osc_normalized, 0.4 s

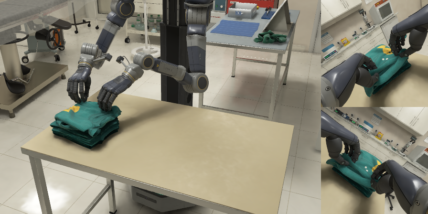R 584 -60 91, 31 25 -91, 90 22 37, 4, tips 16 42 120, 21 59 123, 4 64 124, -13 63 122, -28 65 109. L 583 50 88, 29 -24 -93, -93 18 -33, 9, tips 16 -40 121, 21 -63 124, 4 -65 125, -12 -64 122, -28 -65 109. Base. Camera 1521 869 729, -76 -45 -47, -51 86 -1

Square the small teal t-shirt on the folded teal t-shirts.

[0.012, -0.002, 0.003, 0.000, -0.027, 0.001, 0.54, -0.010, -0.073, 0.017, 0.000, 0.048, 0.013, 0.000, 0.015, 0.007, 0.000, 0.034, 0.000, 0.000, 0.040, 0.000, 0.019, -0.005, -0.002, -0.008, -0.033, -0.001, 0.76, -0.007, 0.020, 0.006, 0.000, -0.008, 0.000, 0.000, 0.011, 0.000, 0.000, 0.008, 0.000, -0.002, 0.015, 0.000, 0.000, 0.000, 0.000]
